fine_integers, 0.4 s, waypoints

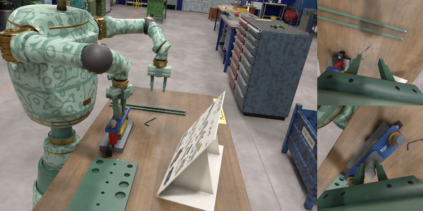R 299 12 127, 0 0 -100, 35 94 0, 29. L 381 268 165, 0 0 -100, 97 25 0, 49. Base. Camera 786 -956 663, -28 87 -42, 94 34 9
29910,1213,12709,-5592,-30878,-16,2947,38093,26813,16470,19236,24771,-7,4890,0,0,0

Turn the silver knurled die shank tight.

29861,1274,12772,-5814,-30830,25,2306,38085,26845,16451,19237,24770,-9,4890,2,4,1
